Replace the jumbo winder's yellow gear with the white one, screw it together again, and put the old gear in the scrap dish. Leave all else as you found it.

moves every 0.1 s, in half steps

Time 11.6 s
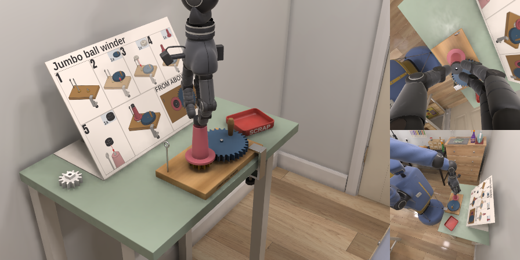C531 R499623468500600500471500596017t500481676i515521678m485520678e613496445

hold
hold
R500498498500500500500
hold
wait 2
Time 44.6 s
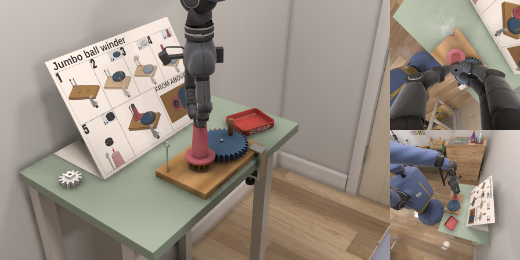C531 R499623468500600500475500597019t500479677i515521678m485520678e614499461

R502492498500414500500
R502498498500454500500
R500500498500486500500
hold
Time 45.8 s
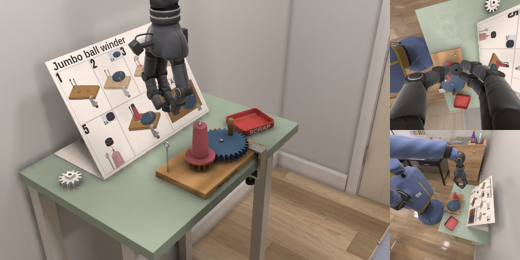C531 R479614464500600499439501579019t500479677i515521678m485520678e598504464

R405562475e393542499
R436594484
R467614491
R487622495
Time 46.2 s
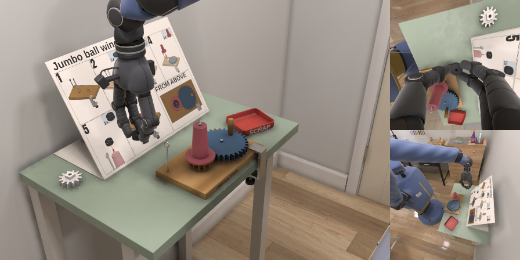C531 R464633461501600500439501579019t500479677i515521678m485520678e579512466

R498618496
R500598496i500492497
R500570496
R502544496
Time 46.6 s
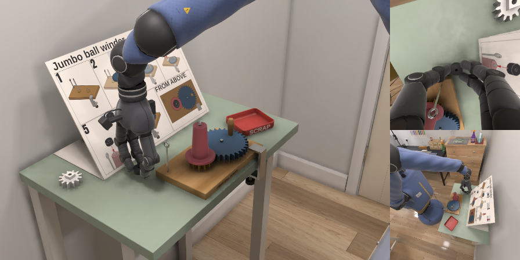C531 R464653460501600500439501579019t500479677i515521678m485520678e571520473

R502524498
hold
R500502498
hold
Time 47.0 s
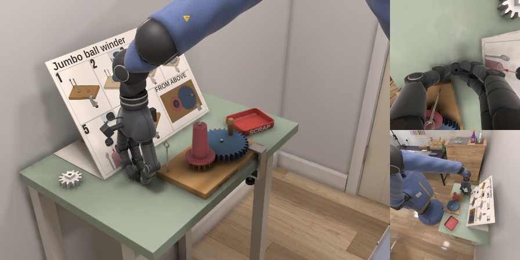C531 R464658460500600500439500579019t500479677i515521678m485520678e570521474

hold
R500496498500498500500t500506498i500494498m500495498
R502494498t500502499i500498499m500498499
R502494498t500499500i500501500m500501500
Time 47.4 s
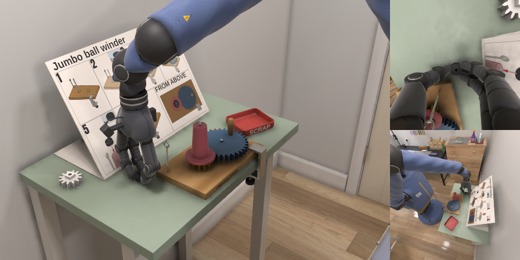C531 R464658460500600500438500579019t500478677i515521678m485520678e570521474

R500490498502502500500t500498500i500502500m500502500
R500462498502504502500t500497500i500503500m500504500
R500428496500506504500t500496500i500504500m500505500
R502392496501516512500t500488500i500512500m500512500
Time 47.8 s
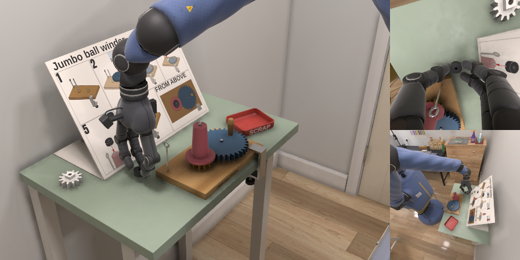C531 R464650460498600500441499580026t500475677i515524678m485523678e574518473

R506374497502526518500t500488500m500512500
R520368500501536526500i500509500
R534376503499542532500m500505500e621458524
R559408508497544534500e638464530
